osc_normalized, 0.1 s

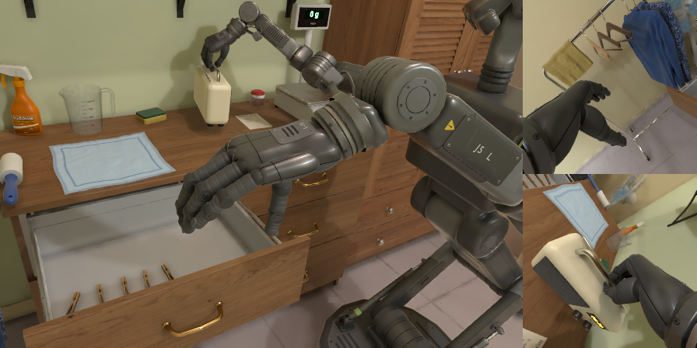R 456 -748 428, 8 -29 -95, 99 16 3, 0, tips 16 43 123, 19 52 124, 4 50 124, -12 53 121, -28 51 109. L 751 267 549, 34 -3 -94, -94 10 -34, 92, tips 15 7 124, 21 -100 125, 4 -101 125, -12 -101 122, -28 -100 104. Camera 884 604 814, -38 -78 -49, -92 39 9

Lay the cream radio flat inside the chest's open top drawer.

[-0.002, 0.005, 0.003, 0.000, 0.000, 0.000, 1.00, 0.000, 0.000, 0.000, 0.000, 0.000, 0.000, 0.000, 0.000, 0.000, 0.000, 0.000, 0.000, 0.000, 0.000, 0.000, 0.000, 0.000, 0.000, 0.000, 0.000, 0.000, -0.92, 0.000, 0.000, 0.000, 0.000, 0.000, 0.000, 0.000, 0.000, 0.000, 0.000, 0.000, 0.000, 0.000, 0.000, 0.000]
